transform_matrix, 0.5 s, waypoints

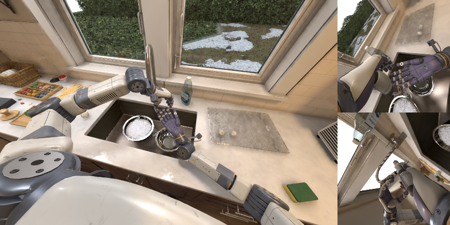R 500 169 1128, 30 36 88, 56 68 -47, 29, tips 56 104 74, 27 143 97, 4 153 102, -18 145 98, -40 123 85. L 495 208 1126, 0 0 -100, -83 56 0, 62, tips 15 -8 125, 21 -86 126, 3 -85 125, -13 -86 122, -28 -88 109. Base. Head 22 48. Camera 123 30 1548, 62 25 -74, 38 -93 0
right matrix: 0.775 0.557 0.299 0.500 -0.632 0.684 0.364 0.169 -0.002 -0.471 0.882 1.128; gripper: 0.029; thumb: 0.056 0.104 0.074; index: 0.027 0.143 0.097; middle: 0.004 0.153 0.102; ring: -0.018 0.145 0.098; little: -0.040 0.123 0.085
left matrix: -0.563 -0.827 0.005 0.495 -0.827 0.563 0.001 0.208 -0.004 -0.003 -1.000 1.126; gripper: 0.062; thumb: 0.015 -0.008 0.125; index: 0.021 -0.086 0.126; middle: 0.003 -0.085 0.125; ring: -0.013 -0.086 0.122; little: -0.028 -0.088 0.109
base: 0.000 0.000 0.000
head: 0.385 0.839

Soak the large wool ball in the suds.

right matrix: 0.774 0.558 0.299 0.499 -0.633 0.684 0.362 0.169 -0.003 -0.470 0.883 1.128; little: -0.040 0.122 0.085
left matrix: -0.356 -0.935 0.001 0.451 -0.935 0.356 -0.002 0.387 0.001 -0.002 -1.000 1.106; middle: 0.004 -0.085 0.125; ring: -0.013 -0.087 0.122
